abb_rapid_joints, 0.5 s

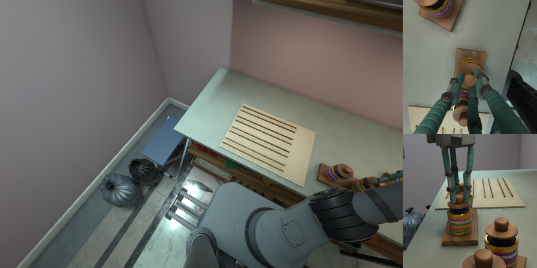R joints 40 4 41 88 -16 61 160, 478 -392 132, -1 0 -100, -65 -76 0, 28. Torso joints 772. Base. Camera -2 200 788, 43 24 -87, 49 -87 0
MoveAbsJ [39.9,4.4,40.5,87.9,-16.5,60.7,159.9], vmax, fine, tool0;
g_MoveTo 28.1;
Set_torso [771.7];
Set_base [0.0,0.0,0.0];

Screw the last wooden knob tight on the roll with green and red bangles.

MoveAbsJ [45.0,-3.0,40.0,88.6,-16.6,60.1,111.6], vmax, fine, tool0;
g_MoveTo 35.6;
Set_base [0.0,-0.1,0.0];
